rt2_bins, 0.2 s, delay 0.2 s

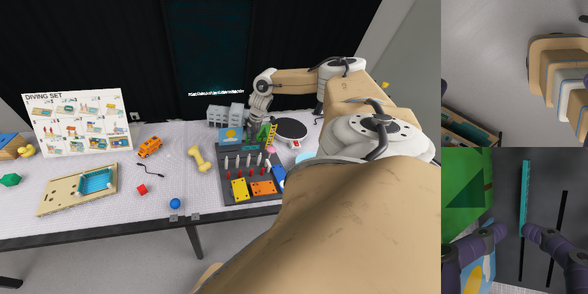R 349 -608 845, 15 -15 -98, -72 66 -22, 12, tips 0 -15 146, 0 14 146. L 404 354 1135, 0 0 -100, 0 -100 0, 126, tips 0 75 146, 0 -74 147. Base. Head -50 45. Camera 73 -64 1383, 45 -54 -71, -77 -64 0

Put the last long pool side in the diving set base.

0 128 128 117 128 128 128 230 128 128 128 128 128 128 128 128 128 128 128 128 0 128 128 128 128 128 128 128 128 128 128 128
